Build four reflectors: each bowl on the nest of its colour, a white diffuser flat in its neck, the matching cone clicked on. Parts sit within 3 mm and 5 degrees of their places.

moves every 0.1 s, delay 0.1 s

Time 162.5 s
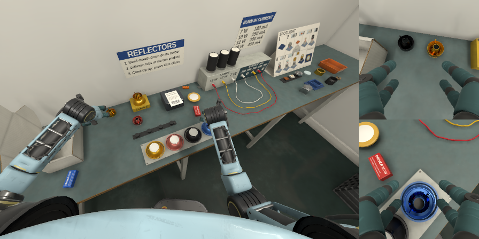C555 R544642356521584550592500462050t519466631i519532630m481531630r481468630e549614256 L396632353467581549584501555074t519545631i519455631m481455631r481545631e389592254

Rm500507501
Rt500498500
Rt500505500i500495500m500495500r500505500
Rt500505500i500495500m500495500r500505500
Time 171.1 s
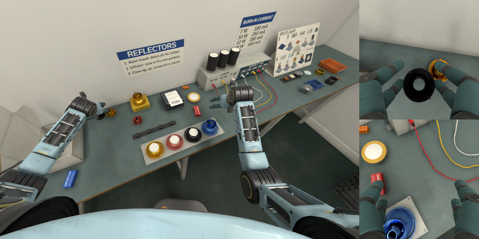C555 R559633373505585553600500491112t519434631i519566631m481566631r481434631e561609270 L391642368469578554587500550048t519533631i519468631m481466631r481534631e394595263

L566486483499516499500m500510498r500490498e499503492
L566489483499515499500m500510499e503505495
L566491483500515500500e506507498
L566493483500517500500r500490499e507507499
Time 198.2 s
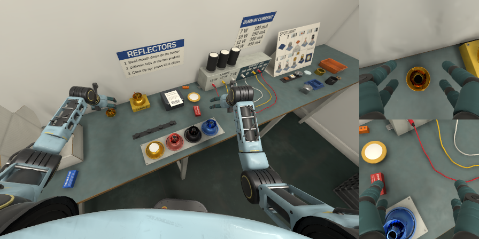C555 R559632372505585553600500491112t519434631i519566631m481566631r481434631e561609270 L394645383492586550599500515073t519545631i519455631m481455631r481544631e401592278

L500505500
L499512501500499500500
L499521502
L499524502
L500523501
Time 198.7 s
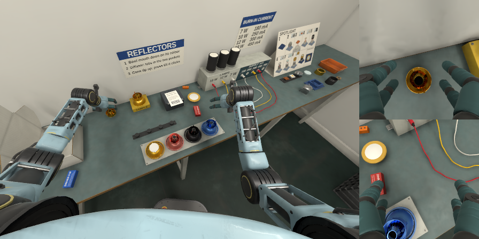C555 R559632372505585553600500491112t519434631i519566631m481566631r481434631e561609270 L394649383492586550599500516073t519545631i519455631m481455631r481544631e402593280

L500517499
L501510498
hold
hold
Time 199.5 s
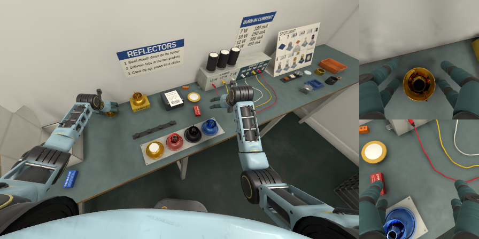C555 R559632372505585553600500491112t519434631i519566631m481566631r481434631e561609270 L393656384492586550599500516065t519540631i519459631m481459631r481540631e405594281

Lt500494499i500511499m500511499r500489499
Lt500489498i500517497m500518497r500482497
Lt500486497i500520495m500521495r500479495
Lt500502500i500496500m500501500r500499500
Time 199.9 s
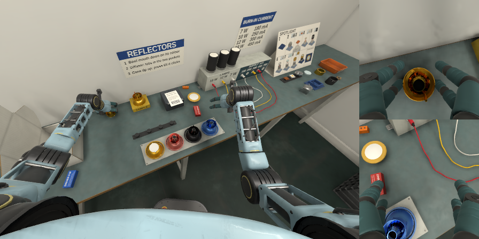C555 R559632372505585553600500491112t519434631i519566631m481566631r481434631e561609270 L393656384492586550599500516037t519528630i519475630m481466631r481533631e405594281

Lm500501500
Lr500499500
Li500494501
Lm500503500r500497500
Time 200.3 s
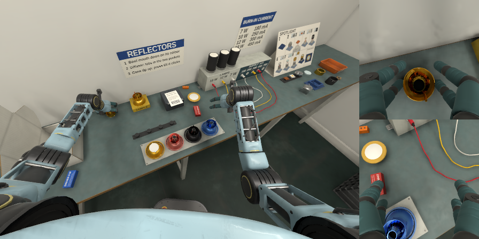C555 R559632372505585553600500491112t519434631i519566631m481566631r481434631e561609270 L393656384492586550599500516047t519532631i519469631m481465631r481535631e405594281

hold
Lm500504500r500496500
hold
Lm500505499r500495499
L501497499
L502490498r500495499
L505481495500501500500m500506499
L513473487500505500500r500494499e483497485
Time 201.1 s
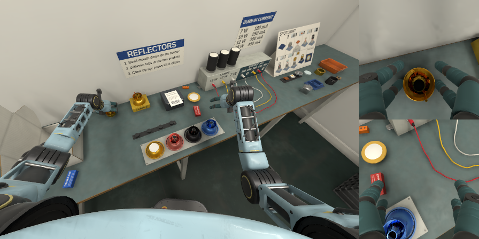C555 R559632372505585553600500491112t519434631i519566631m481566631r481434631e561609270 L394655384492586550599500516049t519533631i519468631m481466631r481534631e405594281

L523470478500510500500m500506500
L534471468500515500500m500506500
L541474461500518500500m500507500r500493499
L545479458500519499500
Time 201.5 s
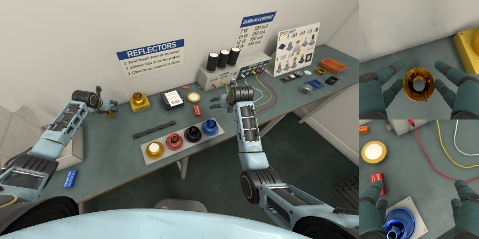C555 R559632372505585553600500491112t519434631i519566631m481566631r481434631e561609270 L402645376497586551600501505049t519533631i519468631m481466631r481534631e396593270

L546485457499519499500
L546490457499520499500m500508499
L547493456499521500500
L547496455500522500500r500492500e486490478
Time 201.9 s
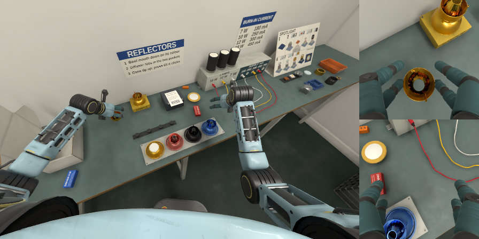C555 R559632372505585553600500491112t519434631i519566631m481566631r481434631e561609270 L417640362508586550598501482049t519533631i519468631m481466631r481534631e390591260

L548497454500522499500m500508499e487489480
L548499454499523499500e489490483
L548499454499523499500m500509498e491492486
L547500456499523499500r500491499e493493490
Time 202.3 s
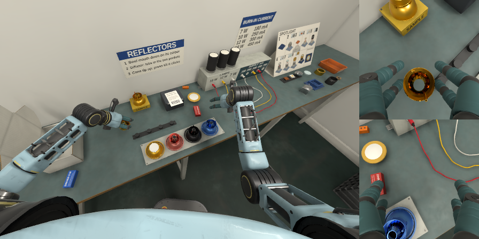C555 R559633373505585553600500491112t519434631i519566631m481566631r481434631e561609270 L433639347521586546591501458049t519533631i519468631m481466631r481534632e386588253

L545500457499522499500
L545500457499520499500
L546499456500517500500m500509499r500490498
L546499456500516500500
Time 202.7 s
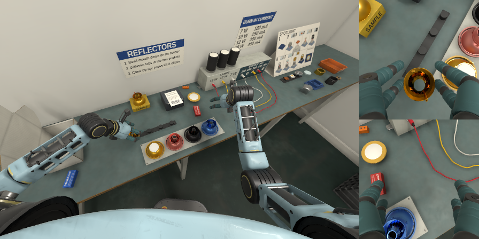C555 R559632373505585553600500491112t519434631i519566631m481566631r481434631e561609270 L447639334531586540579500439049t519533631i519468631m481467631r481534632e384586251

L543499459500515500500
L533500468499512500500r500490498
L523500477500509499500m500510499
L513500487
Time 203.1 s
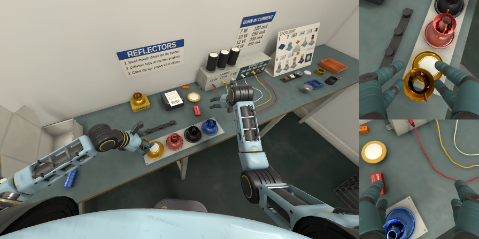C555 R559632373505585553600500491112t519434631i519566631m481566631r481434631e561609270 L462639319537587534566501425049t519533631i519468631m481466631r481533631e386589249

L506499494500503499500
Lr500490498
Lm500511498
hold
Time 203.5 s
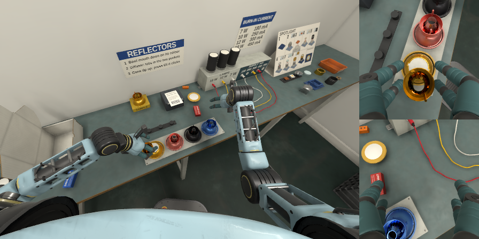C555 R559632373505585553600500491112t519434631i519566631m481566631r481434631e561609270 L465639317539586532563500423049t519533631i519468631m481466631r481533631e386589249

Lm500512498
hold
L500500499
hold
Lr500489498
L500500499m500512498
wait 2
Lm500513498
L503500500
L507500501r500488499
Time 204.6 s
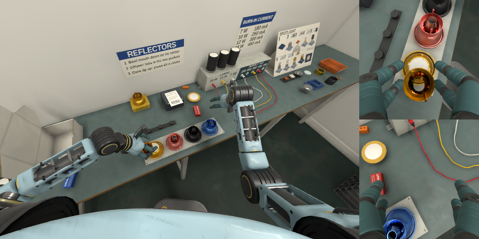C555 R559632373505585553600500491112t519434631i519566631m481566631r481434631e561609270 L465639317539586532563500423049t519533631i519468631m481467631r481533631e386589249

L512501503500500501500
L518503504
L519506504
L516509503
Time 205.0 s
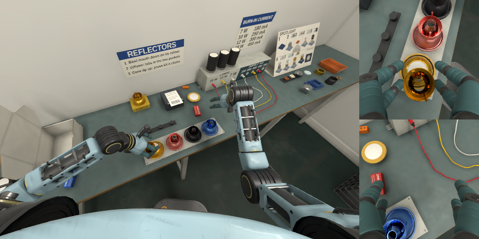C555 R559632373505585553600500491112t519434631i519566631m481566631r481434631e561609270 L469640319539587532563500423049t519533631i519468631m481467631r481533631e391595251

L509511501m500513498r500487498
L504511501
L500509502
L498505505m500514498
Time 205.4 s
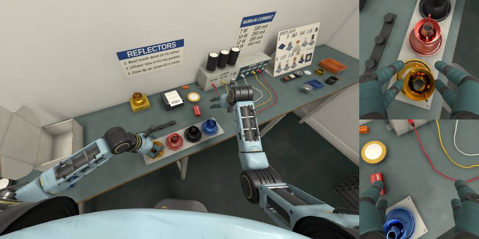C555 R559632373505585553600500491112t519434631i519566631m481566631r481434631e561609270 L472644320538587532563500423049t519533631i519468631m481467631r481534632e393598252

L497502507
L497501507r500486497
L498501504t500508500i500491500m500505499r500495498
L499500502m500504500r500496499
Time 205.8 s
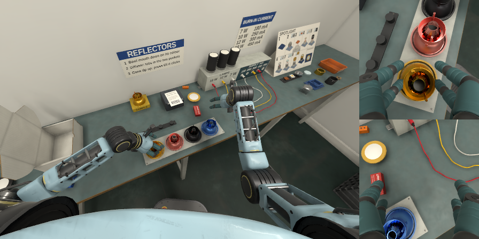C555 R559632373505585553600500491112t519434631i519566631m481566631r481434631e561609270 L471645322539587532563500423049t519533631i519468631m481466631r481534632e393598252

Lm500502500r500498499
Lm500501500r500498500
Lm500501500r500499500
Lm500499500r500501500
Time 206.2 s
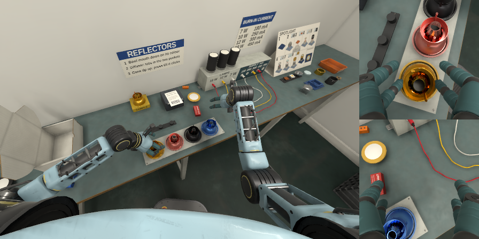C555 R559632373505585553600500491112t519434631i519566631m481566631r481434631e561609270 L471645322539587532563500423065t519540631i519460631m481465631r481535631e394598253

Lm500498500r500502500
Lm500497499r500502500
Lm500496499r500503500
Lm500496499r500504500
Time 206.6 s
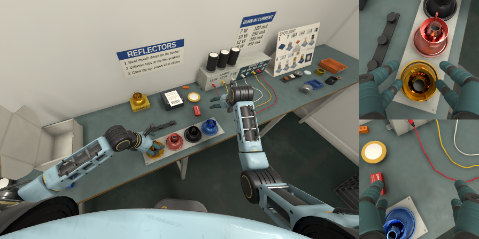C555 R559632373505585553600500491112t519434631i519566631m481566631r481434631e561609270 L471645322539587532563500423065t519541631i519459631m481462631r481537631e394598253

Lm500497500r500504500
hold
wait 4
L500496499
L501492499t500496500i500504500m500504500r500496500
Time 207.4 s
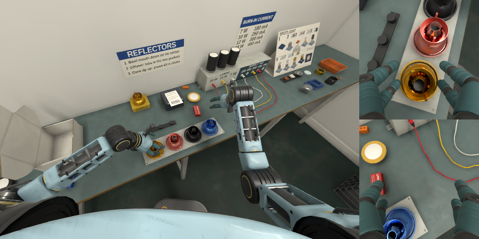C555 R559632373505585553600500491112t519434631i519566631m481566631r481434631e561609270 L471645322539587532563500423065t519541631i519459631m481459631r481541631e394598253

L501489499t500490500i500515499m500515499r500485499
L501489499t500497500i500504500m500504500r500496500
L501492499t500487498i500519497m500519497r500481497
L501495499t500503500i500496500m500496500r500504500
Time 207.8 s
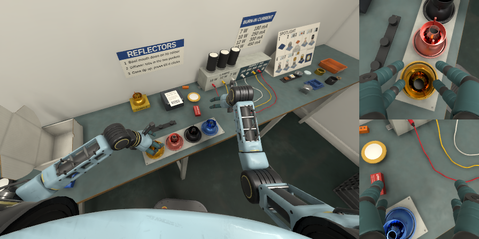C555 R559632373505585553600500491112t519434631i519566631m481566631r481434631e561609270 L471642322538587532563501423048t519533630i519469631m481469630r481531631e393597253

hold
Lt500501501i500499501m500498501r500501501
Lt500488499i500516498m500516498r500484498
Lt500496500i500504500m500504500r500496500
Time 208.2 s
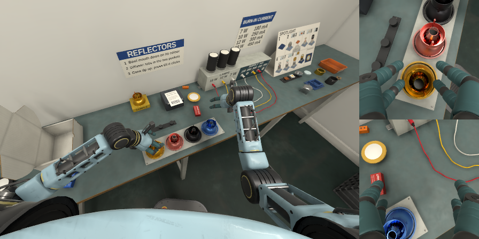C555 R559632373505585553600500491112t519434631i519566631m481566631r481434631e561609270 L471641322539587532563500423043t519531631i519471631m481471631r481529631e393597253

Lt500497500i500504500m500504500r500496500
L500500499t500501501i500496501m500496501r500504501
L500504499
L500508499
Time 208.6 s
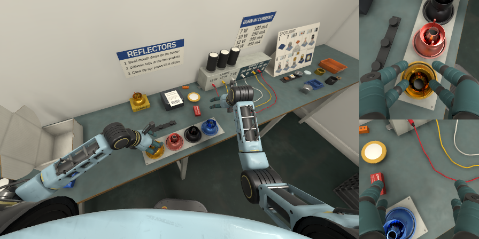C555 R559632373505585553600500491112t519434631i519566631m481566631r481434631e561609270 L471642322539587532563500423038t519528631i519474631m481473631r481526631e393597253

L501512499
L501512500i500499500r500501500
L501514500
L500515500m500499501r500502501
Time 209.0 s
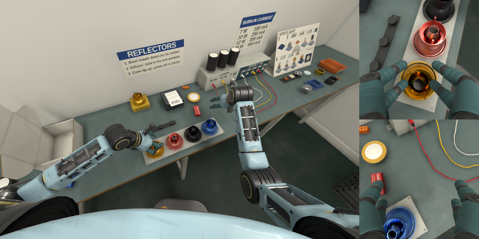C554 R559632373505585553600500491112t519434631i519566631m481566631r481434631e561609271 L471644323539586532563501423039t519528631i519473631m481473630r481526630e394598254

Lr500503502
hold
L499510500
L499505500m500499502r500504503
L499501500
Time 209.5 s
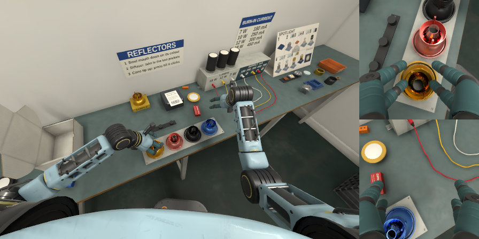C554 R559633373505585553600500491112t519434631i519566631m481566631r481434631e560609272 L471643323538587532563501423039t519528631i519472631m481472630r481526630e393598254

L499496500r500505503
L500491499m500499502
L500486499
L501488498m500499500r500501500
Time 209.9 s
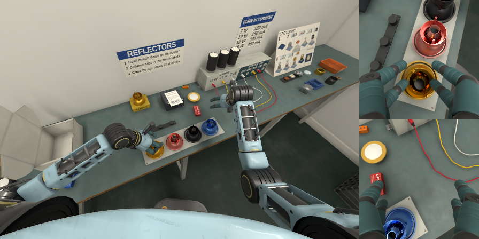C555 R559632373505585553600500491112t519434631i519566631m481566631r481434631e561608270 L471642323538587532563500423039t519528631i519472631m481472632r481530633e393597253

L500493498m500500499r500498499
hold
Lr500498499
Lr500499499
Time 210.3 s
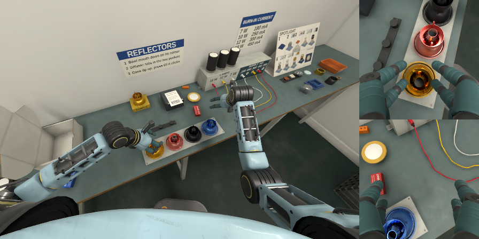C555 R559632373505585553600500491112t519434631i519566631m481566631r481434631e561609270 L471639322539587532563500423039t519528631i519472631m481472631r481528632e393597254

L501498500
L500491501
L499484504
L493482514501500499500
L488485524501500498500t500506500i500494500m500495500r500506500
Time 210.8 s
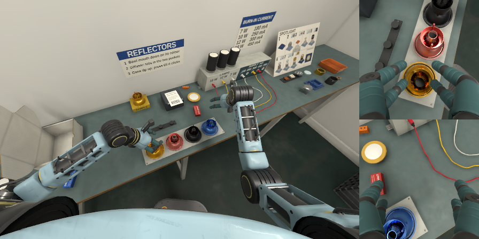C555 R559632373505585553600500491112t519434631i519566631m481566631r481434631e561609270 L471637323539587532563500423039t519528631i519472631m481472631r481528631e393596255

L487490527t500518500i500482500m500483500r500518500
L490494522501500498500t500528500i500471500m500472500r500529500
L494497512t500528501i500467500m500467500r500533500
L498498505t500522499
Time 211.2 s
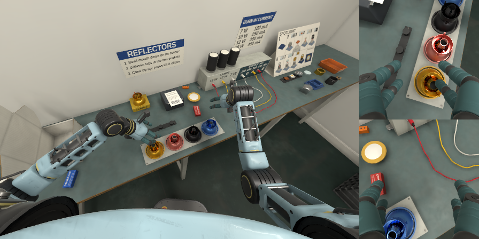C555 R559632373505585553600500491112t519434631i519566631m481566631r481434631e561609270 L467633332541585533563499423081t519550632i519453632m481453632r481547632e392595258

hold
Lm500495499
L500500499
L499499499
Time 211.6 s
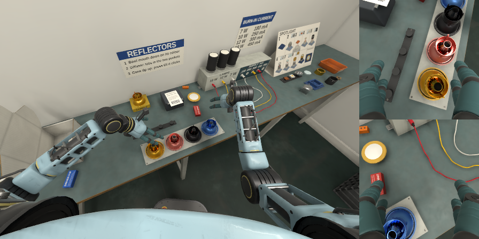C555 R559632373505585553600500491112t519434631i519566631m481566631r481434631e561609270 L466632333541585533563500423112t519566631i519434631m481434632r481566631e392595259

L496491499501498500500e495494500
L491481499502495499500e490489498
L480468500504490498500
L469463501505486496500
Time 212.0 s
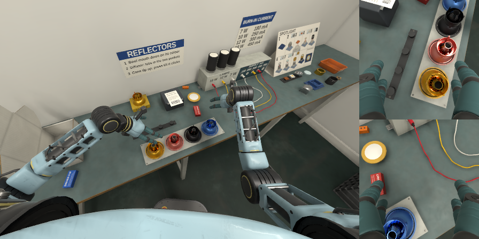C555 R559633373505585553600500491112t519434631i519566631m481566631r481434631e561609270 L464629333540584536566500425112t519566631i519434631m481434631r481566631e391593258

L457471503505484496500
L452485503505484496500
L457497503504487497500
L468503502503491498500
